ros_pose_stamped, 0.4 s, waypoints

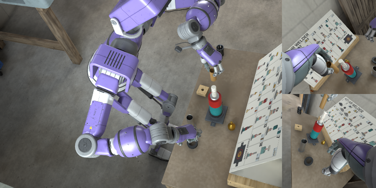R 382 -293 183, 1 0 -100, 71 71 0, 58, tips 15 10 124, 24 84 126, 6 83 125, -10 40 66. L 420 -10 305, 3 -1 -100, -94 34 -3, 18, tips 15 -30 125, 24 -62 126, 6 -63 125, -10 -43 55. Base. Camera 709 -817 1527, -38 42 -82, 91 35 -23
right_pose: {position: {x: 0.3818, y: -0.2927, z: 0.1832}, orientation: {x: 0.383, y: 0.924, z: 0.000, w: 0.004}}
right_gripper: {position: 0.0585}
right_thumb: {thumb_x: 0.0149, thumb_y: 0.0099, thumb_z: 0.1243}
right_index: {index_x: 0.0236, index_y: 0.0837, index_z: 0.1257}
right_middle: {middle_x: 0.0064, middle_y: 0.0831, middle_z: 0.1249}
right_ring: {ring_x: -0.0100, ring_y: 0.0404, ring_z: 0.0660}
left_pose: {position: {x: 0.4197, y: -0.0103, z: 0.3049}, orientation: {x: -0.574, y: 0.819, z: -0.012, w: 0.012}}
left_gripper: {position: 0.0181}
left_thumb: {thumb_x: 0.0148, thumb_y: -0.0297, thumb_z: 0.1246}
left_index: {index_x: 0.0241, index_y: -0.0623, index_z: 0.1255}
left_middle: {middle_x: 0.0063, middle_y: -0.0633, middle_z: 0.1250}
left_ring: {ring_x: -0.0105, ring_y: -0.0430, ring_z: 0.0555}
base: {forward: 0.0000, left: 0.0000, turn_left: 0.000}

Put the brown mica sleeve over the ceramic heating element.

right_pose: {position: {x: 0.3818, y: -0.2929, z: 0.1828}, orientation: {x: 0.383, y: 0.924, z: 0.001, w: 0.004}}
right_thumb: {thumb_x: 0.0150, thumb_y: 0.0100, thumb_z: 0.1243}
right_index: {index_x: 0.0236, index_y: 0.0839, index_z: 0.1257}
right_middle: {middle_x: 0.0063, middle_y: 0.0832, middle_z: 0.1249}
right_ring: {ring_x: -0.0100, ring_y: 0.0403, ring_z: 0.0653}
left_pose: {position: {x: 0.4305, y: -0.0526, z: 0.3377}, orientation: {x: -0.574, y: 0.819, z: -0.013, w: 0.012}}
left_gripper: {position: 0.0032}
left_thumb: {thumb_x: 0.0166, thumb_y: -0.0431, thumb_z: 0.1208}
left_index: {index_x: 0.0228, index_y: -0.0547, index_z: 0.1234}
left_middle: {middle_x: 0.0061, middle_y: -0.0588, middle_z: 0.1235}
left_ring: {ring_x: -0.0105, ring_y: -0.0431, ring_z: 0.0558}
base: {forward: -0.0001, left: 0.0002, turn_left: 0.000}
